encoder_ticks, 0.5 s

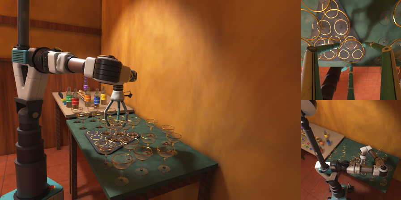R joints 96 99 -102 127 -96 83 -5, 301 -396 141, 0 0 -100, -84 -54 0, 81, tips 0 -47 199, 41 24 199, -40 23 199. Torso joints 321. Base. Camera -574 -1139 534, 84 50 -20, 52 -85 7
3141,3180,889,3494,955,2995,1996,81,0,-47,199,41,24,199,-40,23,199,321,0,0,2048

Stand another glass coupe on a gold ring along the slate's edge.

3124,3173,875,3489,939,2967,2001,66,0,-36,198,26,15,197,-26,15,197,321,0,0,2048
